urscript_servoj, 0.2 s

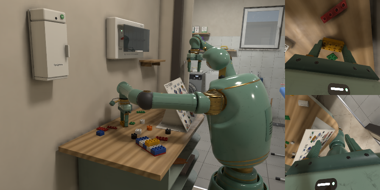R joints 164 50 -103 98 -112 152 19, 432 -270 1140, 0 1 -100, -49 -87 0, 77. L joints 111 43 -91 78 -124 111 58, 633 291 839, 0 0 -100, 85 -52 0, 62. Torso joints 156. Base. Camera -188 1291 1276, 56 -81 -20, -82 -57 2
servoj([2.8635, 0.8685, -1.7998, 1.7090, -1.9506, 2.6445, 0.3370]) # right
rq_move(76) # right
servoj([1.9319, 0.7460, -1.5934, 1.3577, -2.1716, 1.9330, 1.0085]) # left
rq_move(111) # left
set_torso([0.156])
set_base([0.000, 0.000, 0.0000])

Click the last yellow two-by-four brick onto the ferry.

servoj([2.8645, 0.8696, -1.7998, 1.7101, -1.9505, 2.6451, 0.3369]) # right
servoj([1.9665, 0.7464, -1.5989, 1.3592, -2.1677, 1.9656, 0.9887]) # left
rq_move(134) # left
set_base([0.000, 0.000, -0.0002])
